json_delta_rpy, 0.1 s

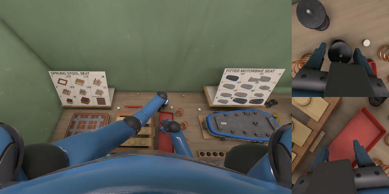R 356 -131 89, 35 13 -93, 69 -70 17, 62. L 564 -152 67, 29 -18 -94, -51 -86 0, 70. Base. Head 0 58. Camera 99 0 914, 53 0 -85, 0 -100 0

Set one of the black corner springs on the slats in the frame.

{"left": {"grip": 0.39}}
